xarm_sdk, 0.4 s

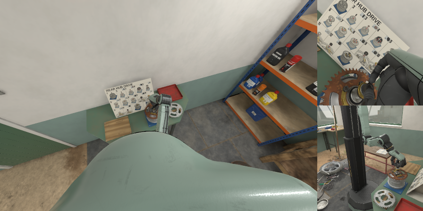R 586 -98 203, 1 -1 -100, 96 27 0, 7, tips 22 37 129, 25 72 131, 8 54 77, -13 51 68. Base. Head -14 58. Camera 96 -16 993, 52 -13 -84, -24 -97 0
arm.set_servo_cartesian([586.3, -98.3, 202.8, 179.8, 0.4, 105.6])
arm.set_gripper_position(53)
arm.move_thumb(22.3, 36.8, 128.9)
arm.move_index(25.0, 72.3, 130.7)
arm.move_middle(8.2, 53.7, 76.8)
arm.move_ring(-13.5, 51.0, 68.1)
base.move(0.0, 0.0, 0.0)
head.move(-13.9, 57.7)

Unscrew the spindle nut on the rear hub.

arm.set_servo_cartesian([587.7, -97.9, 200.7, 180.4, 0.2, 141.8])
arm.set_gripper_position(0)
arm.move_thumb(23.3, 46.6, 124.8)
arm.move_index(25.9, 64.5, 127.4)
arm.move_middle(8.2, 53.7, 76.6)
arm.move_ring(-13.5, 51.0, 68.0)
